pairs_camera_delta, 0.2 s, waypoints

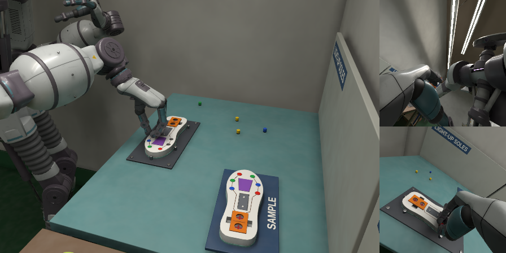R -116 9 972, 0 88 47, 95 14 -27, 1, tips 22 47 153, 34 68 155, 9 67 155. L -440 -406 1104, -78 29 -56, -53 19 83, 119, tips 21 13 152, 30 -130 154, 6 -130 154. Base. Camera 525, 1 -88 -48

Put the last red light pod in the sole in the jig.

R: position x=+0 y=+0 z=+0 grip=-1 thumb thumb_x=+0 thumb_y=+1 thumb_z=-1 index index_x=-1 index_y=+0 index_z=+0 middle middle_x=+0 middle_y=+1 middle_z=+0 | base forward=+0 left=+0 turn_left=+0.0
